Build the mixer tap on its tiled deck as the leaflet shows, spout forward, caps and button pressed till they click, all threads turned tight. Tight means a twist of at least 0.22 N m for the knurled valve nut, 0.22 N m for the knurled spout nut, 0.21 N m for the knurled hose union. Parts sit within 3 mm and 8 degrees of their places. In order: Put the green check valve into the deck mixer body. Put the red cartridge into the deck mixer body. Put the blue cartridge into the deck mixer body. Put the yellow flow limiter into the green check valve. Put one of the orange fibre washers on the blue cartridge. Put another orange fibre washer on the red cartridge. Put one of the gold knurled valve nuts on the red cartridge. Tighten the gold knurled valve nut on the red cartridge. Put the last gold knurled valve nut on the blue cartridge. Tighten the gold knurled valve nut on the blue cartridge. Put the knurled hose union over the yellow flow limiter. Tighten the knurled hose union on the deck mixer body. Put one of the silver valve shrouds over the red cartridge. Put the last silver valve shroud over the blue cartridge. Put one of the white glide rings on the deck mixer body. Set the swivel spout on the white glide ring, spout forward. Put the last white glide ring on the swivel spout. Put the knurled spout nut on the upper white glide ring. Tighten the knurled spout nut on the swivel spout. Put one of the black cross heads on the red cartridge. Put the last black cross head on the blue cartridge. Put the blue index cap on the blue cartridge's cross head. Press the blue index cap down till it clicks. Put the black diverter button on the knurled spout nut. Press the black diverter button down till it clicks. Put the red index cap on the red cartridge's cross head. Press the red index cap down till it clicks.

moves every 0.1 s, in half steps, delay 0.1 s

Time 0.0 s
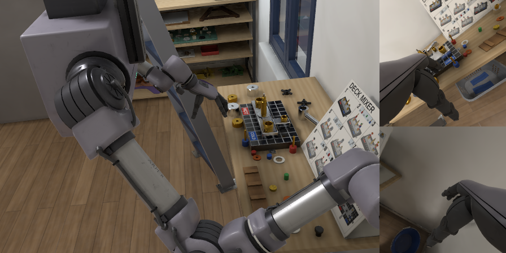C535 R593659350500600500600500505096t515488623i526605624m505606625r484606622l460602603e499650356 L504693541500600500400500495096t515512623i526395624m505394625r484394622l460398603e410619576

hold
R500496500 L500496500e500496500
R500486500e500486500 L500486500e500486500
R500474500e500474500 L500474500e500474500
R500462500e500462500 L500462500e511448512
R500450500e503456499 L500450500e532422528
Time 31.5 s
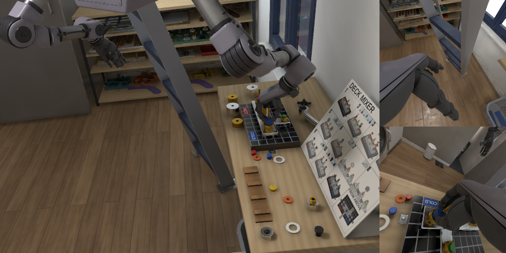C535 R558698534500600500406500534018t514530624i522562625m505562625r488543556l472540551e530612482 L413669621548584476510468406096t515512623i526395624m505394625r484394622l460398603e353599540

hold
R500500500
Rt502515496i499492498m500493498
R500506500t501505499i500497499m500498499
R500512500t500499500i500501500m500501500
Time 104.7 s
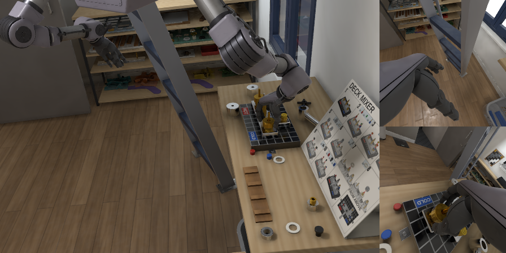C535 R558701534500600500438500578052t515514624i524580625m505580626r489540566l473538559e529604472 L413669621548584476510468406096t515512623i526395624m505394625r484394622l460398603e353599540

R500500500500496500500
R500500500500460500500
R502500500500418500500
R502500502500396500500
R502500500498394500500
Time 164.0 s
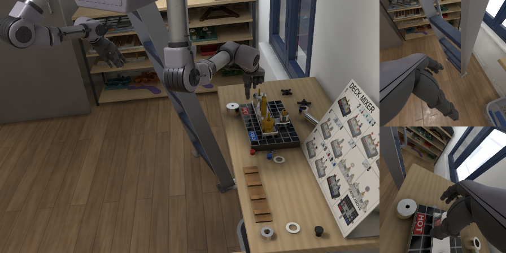C535 R542695584500600500529500596073t515503624i524591626m505591626r489540565l473538559e481632504 L412669621548584476510468406096t515512623i526395624m505394625r484394622l460398603e353599540

R428544524500488500500
R443554519500490500500
R465556511
R484546505500496502500
R496526502
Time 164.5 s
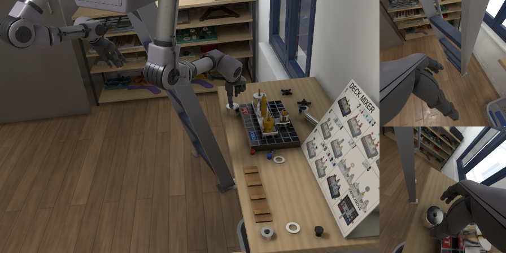C535 R529707588500600500522500598073t515503624i524591626m505591626r489540566l473538559e471632511 L412669621548584476510468406096t515512623i526395624m505394625r484394622l460398603e353599540

hold
hold
hold
R500518500t500501500m500498500
R500534502t500505500i500496500m500495500
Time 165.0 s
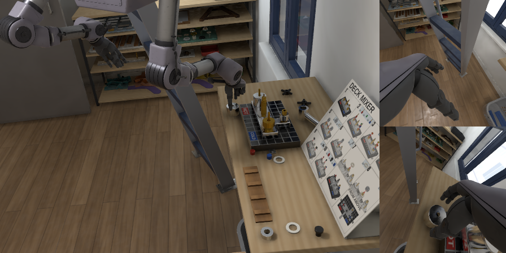C535 R529709588500600500521500598073t515503624i524591626m505591626r489540566l473538559e472633511 L413669621548584476510468406096t515512623i526395624m505394625r484394622l460398603e353599540

R500532502t500508500i499493500m500492500
R500518502t500511500i499490500m500490500
Rt500511500i499489500m500489500
Rt500511500i499489500m500489500
Rt500502500i500499500m500498500
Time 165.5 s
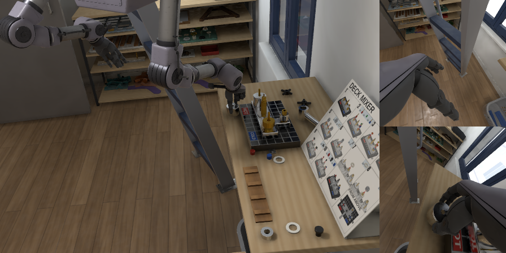C535 R529715588500600500521500598049t515515625i523579626m505579626r489540566l473538559e473633513 L413669621548584476510468406096t515512623i526395624m505394625r484394622l460398603e353599540

Rt501509498i500498499m500496498r500501498l500500498
R500502498t501518497i500494499m500493497r500500497
R498498498t501520496i499491498m500490497l500500497
R491480493500504498500t501521496i499488498m500487497r500500497
R482460481500508500500r500500497l500500498
R478442456500514500500t502521496m500487497l500500498
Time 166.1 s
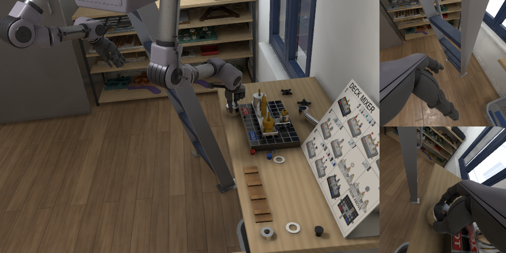C535 R528713588500600500522500597046t515517624i523577625m505578625r489540562l473538556e472633512 L413669621548584476510468406096t515512623i526395624m505394625r484394622l460398603e353599540

R484432433500522500500r500500497l500500498
R495432416500528500500
R510436409500532500500i499490499r500501497l500501498
R526442405500536500500
R536446407500538500500
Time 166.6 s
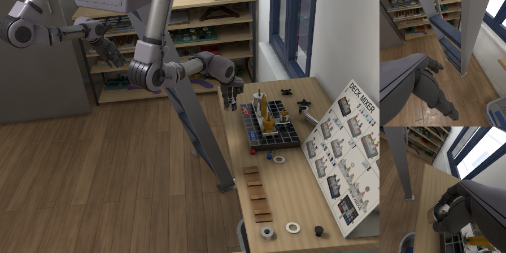C535 R526697570500600500542500591045t515517624i523576625m505577625r489540558l473538554e461624495 L412669621548584476510467406096t515512623i526395624m505394625r484394622l460398603e353599540

R542450410500538500500r500501499l500501498
R550454409498538500500
R559458411498536500500
R569462416500534498500r500501499l500501499
R576474431500530498500
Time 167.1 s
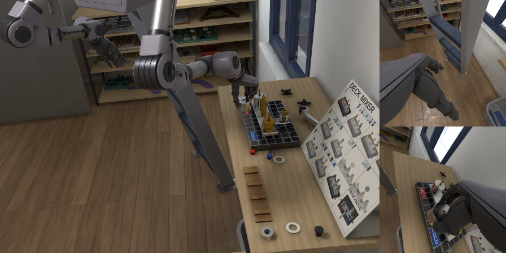C535 R538684546499600500570501571045t515517624i523576625m505577625r488542556l472540551e475610467 L412669621549584476509467406096t515512623i526395624m505394625r484394622l460398603e353598540

R580486449500526500500
R574496472500522500500
R555506491500514498500
R530508503500508498500
hold
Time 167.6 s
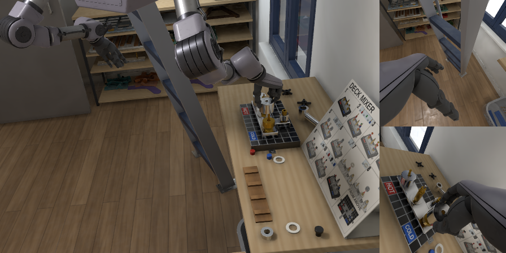C535 R558681535500600500584500555045t515517624i523576625m505577625r488543556l472541551e502598457 L413669621549584476510467406096t515512623i526395624m505394625r484394622l460398603e353598540

hold
hold
R500520498502500502500
R500540496
R498550498502500502500
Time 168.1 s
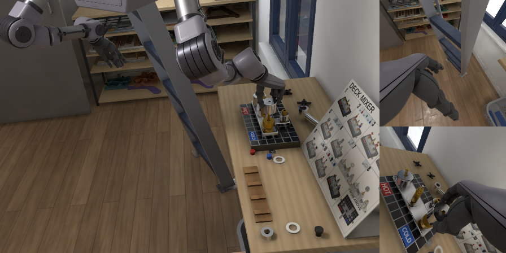C535 R558682535500600501584500554045t515517624i523576625m505577625r488543556l472541551e501599457 L413669621548584476510468406096t515512623i526395624m505394625r484394622l460398603e353599540

R498546500
R500536500
R500524500
R502512500
hold
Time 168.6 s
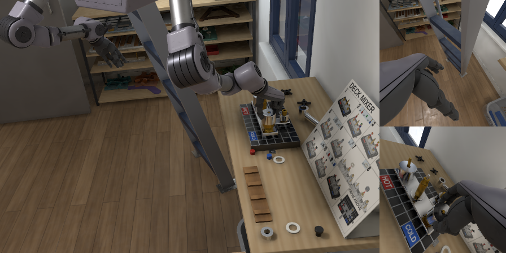C535 R558693535499600502584500554045t515517624i523576625m505577625r488543556l472541551e494607463 L413669621548584476510468406096t515512623i526395624m505394625r484394622l460398603e353599540

hold
hold
R500510500t501511498i500495499m500494499
R500520500t499500500i500499500m500499500
R500526500t500499500i500501500m500501500
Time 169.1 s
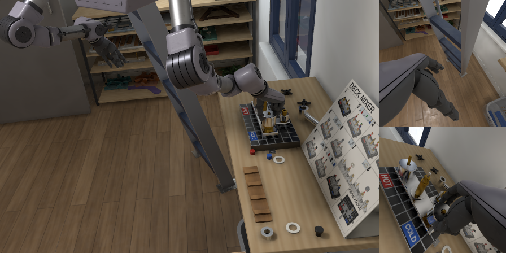C535 R558695535499600501584500554046t515516624i523577625m505578625r488543556l472541551e494608464 L413669621548584476510468406096t515512623i526395624m505394625r484394622l460398603e353599540

R500524500
R500520500t501500500i500501500m500501500
R500514500i500501500m500501500
R500508500t500495500i501505500m500505500
R500500498t500492500i501508500m500507500r500498505l500499504
